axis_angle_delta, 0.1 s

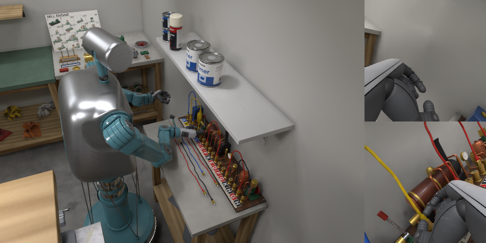R 558 53 59, 86 44 -27, 46 -89 3, 3, tips 17 34 106, 18 59 109, 7 45 63. L 474 303 117, 82 -38 -42, -42 -91 0, 10, tips 17 -29 106, 18 -65 107, 7 -43 74. Base. Camera -34 -1001 1131, 32 69 -65, 92 -39 3

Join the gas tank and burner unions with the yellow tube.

right position: -1.0 -0.7 0.2; rotation: -0.40 0.92 0.07 0.1; gripper: 0.6; thumb: 0.0 -0.1 0.1; index: 0.0 0.2 0.0; middle: 0.0 -0.1 0.3
left position: -0.5 -0.3 -0.3; rotation: 0.62 -0.78 0.06 4.0; gripper: 1.0; thumb: 0.0 0.0 0.0; index: -0.1 0.0 0.0; middle: 0.0 0.0 0.0
base: 0.0 0.0 0.0
